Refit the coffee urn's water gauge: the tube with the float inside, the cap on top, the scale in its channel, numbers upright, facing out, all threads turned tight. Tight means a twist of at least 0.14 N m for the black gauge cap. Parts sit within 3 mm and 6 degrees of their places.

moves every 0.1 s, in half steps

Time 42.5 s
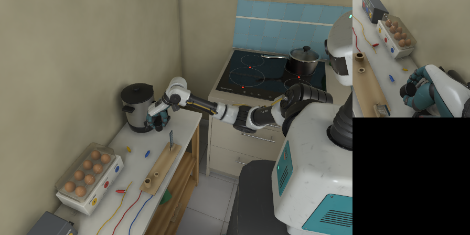C544 R468693441500600500400500490029t515525624i524569626m506569625r490543556l478542551e563668413

R505428583500480500500
R503428584501482502500
R503428584501482502500
R502430585500482500500
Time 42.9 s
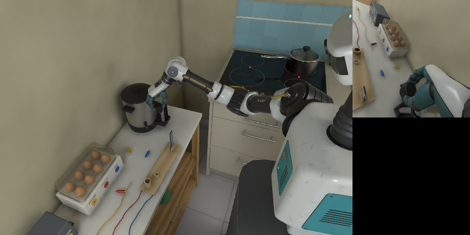C544 R469679459499600500403499477029t515525624i524569626m506569625r490543556l478542551e558654424

R502442585502482499500
R502458582502484499500
R504480565500486500500
R504504535
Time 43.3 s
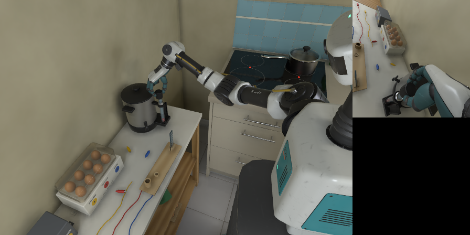C544 R469673474500600499406499467029t515525624i524569626m506569625r490543556l478542551e545641427

R504516511
R503512498503500501500
hold
hold
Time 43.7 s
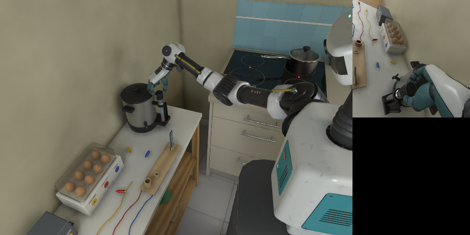C544 R469676475499600500406499467029t515525624i524569626m506569625r490543556l478542551e544640427

hold
R502498496
R504500495
R506504494
R506506494
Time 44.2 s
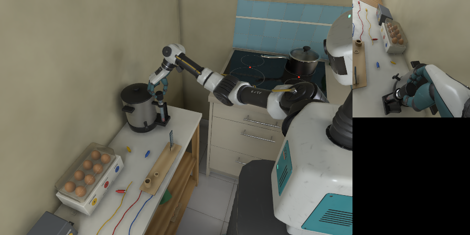C544 R470676475499600500406499467029t515525624i524569626m506569625r490543556l478542551e545641427

R504508495
R502508496
R502508496
R502508496
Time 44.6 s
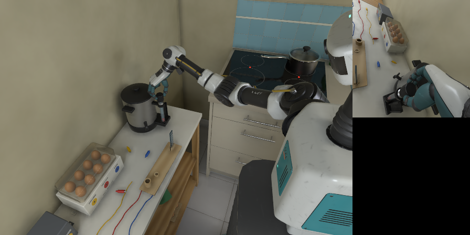C544 R470679475499600500406499467029t515525624i524569626m506569625r490543556l478542551e545642427

R502508496
R502508496
R502506496
R502506496
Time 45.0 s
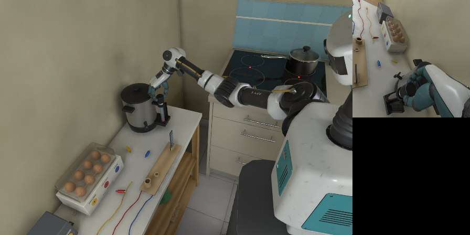C544 R470681475499600500406499467029t515525624i524569626m506569625r490543556l478542551e545642427

R502504496
R502502496
R502500496
R502500496
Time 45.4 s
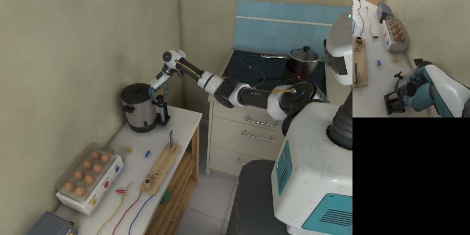C544 R470683475499600500406499467029t515525624i524569626m506569625r490543556l478542551e545643426

R502500496
R502494496
hold
hold
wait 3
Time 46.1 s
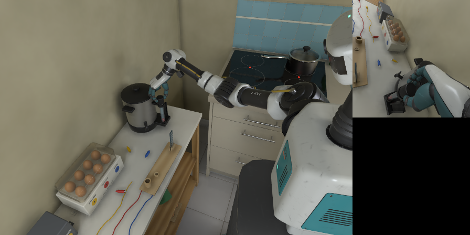C544 R470683475499600500406499467029t515525624i523569626m506568625r490543556l478542551e545643426

R504496495500526500500
R503496493499554498500t501511497i500494498m500495498
R503496493499576498500t501509498i500495498m500496498
R503496493500584500500t503507499i500496499m500496499
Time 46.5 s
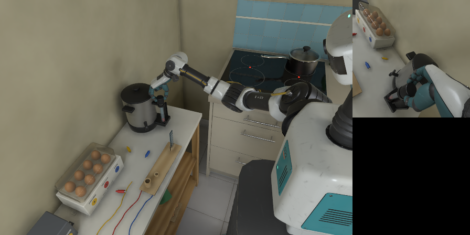C544 R470683475500600500400500505029t514525624i524569625m506569625r490543556l478542551e553649426

R501496495502592499500t504508498i499496499
R500496493502598499500t504511498i499494499m499493498
R499496494500604500500t503510498
R500496496500610500500
